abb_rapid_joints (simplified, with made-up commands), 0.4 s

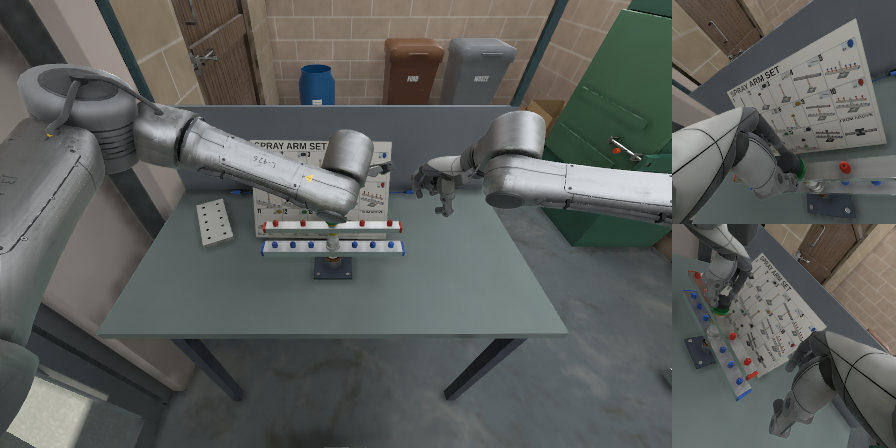R joints 63 73 -66 126 58 -57 48, 620 -222 244, 1 0 -100, 89 46 0, 28, tips 15 20 122, 17 82 123, 6 47 80, -11 43 71. L joints 94 34 -95 111 59 -88 127, 635 2 215, 0 -1 -100, -91 -42 1, 17, tips 14 -26 134, 16 -70 135, 7 -48 68, -11 -46 60. Torso joints 780. Base. Head -1 45. Camera 138 -2 662, 71 -1 -71, -1 -100 0
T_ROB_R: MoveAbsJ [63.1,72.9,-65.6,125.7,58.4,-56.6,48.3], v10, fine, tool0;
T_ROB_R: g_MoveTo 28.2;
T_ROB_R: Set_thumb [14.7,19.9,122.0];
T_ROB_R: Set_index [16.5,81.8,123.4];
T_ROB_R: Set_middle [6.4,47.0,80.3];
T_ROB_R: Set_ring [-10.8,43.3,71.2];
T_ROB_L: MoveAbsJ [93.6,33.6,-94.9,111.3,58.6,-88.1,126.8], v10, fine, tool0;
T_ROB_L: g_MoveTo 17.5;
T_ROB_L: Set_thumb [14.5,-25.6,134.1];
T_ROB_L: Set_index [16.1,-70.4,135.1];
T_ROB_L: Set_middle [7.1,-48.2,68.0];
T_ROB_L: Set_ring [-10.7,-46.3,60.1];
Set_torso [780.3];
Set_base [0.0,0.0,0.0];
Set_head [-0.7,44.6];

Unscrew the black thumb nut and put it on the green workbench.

T_ROB_R: MoveAbsJ [63.0,72.9,-65.6,125.7,58.4,-56.5,48.4], v10, fine, tool0;
T_ROB_R: g_MoveTo 28.5;
T_ROB_R: Set_thumb [14.4,19.9,121.9];
T_ROB_R: Set_index [16.5,81.5,123.5];
T_ROB_R: Set_middle [6.3,46.8,80.0];
T_ROB_R: Set_ring [-10.9,43.6,71.8];
T_ROB_L: MoveAbsJ [95.0,30.3,-93.5,107.8,65.1,-94.9,134.6], v40, fine, tool0;
T_ROB_L: g_MoveTo 2.3;
T_ROB_L: Set_thumb [14.5,-42.9,129.9];
T_ROB_L: Set_index [18.7,-54.5,130.5];
T_ROB_L: Set_middle [7.1,-47.4,68.5];
T_ROB_L: Set_ring [-10.6,-46.1,60.3];
Set_base [0.0,-0.1,0.0];
